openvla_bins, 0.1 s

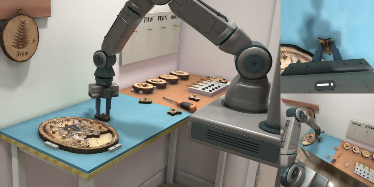R -149 79 1462, -6 95 30, 91 -7 40, 28. Base. Camera 1331, 6 -95 -30

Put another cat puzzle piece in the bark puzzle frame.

128 128 128 128 128 128 1 128 128 128
